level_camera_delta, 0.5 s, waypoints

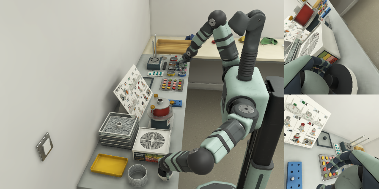R 222 790 1475, 1 100 0, -48 1 88, 35, tips 13 16 104, 20 63 105, 5 63 105, -8 34 56. L 71 1049 846, 1 100 1, 14 1 -99, 77, tips 13 6 105, 18 -84 105, 3 -84 105, -11 -80 102. Base. Camera 1118, -3 55 84, 100 5 0

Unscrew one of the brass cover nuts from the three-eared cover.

R500500500500500500501t500500500i500500500m500500500r500500500 L500444499500500500504t500504499i500494499m500494500r500490500 B500500500
